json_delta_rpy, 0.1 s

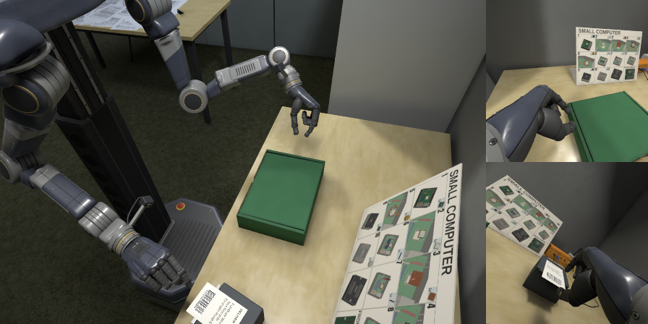R 408 -362 117, 63 -15 -76, 74 -18 65, 21, tips 14 22 125, 15 72 125, 6 43 74, -10 40 66, -22 39 60. L 549 166 140, 0 -65 -76, -100 0 0, 8, tips 15 -30 124, 16 -63 126, 6 -44 74, -10 -40 66, -21 -39 60. Base. Camera 688 -553 786, -30 62 -73, 93 35 -9

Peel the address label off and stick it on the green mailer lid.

{"right": {"position": {"x": 7.7, "y": -2.0, "z": -7.0}}}
